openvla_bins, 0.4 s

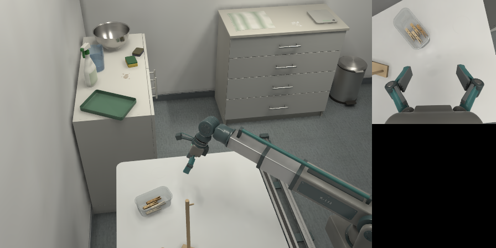R 5 181 1765, -39 75 53, 14 -52 84, 96. Base. Camera 1388, 0 -77 -64

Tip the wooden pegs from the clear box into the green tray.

102 145 122 139 83 92 255 128 128 128
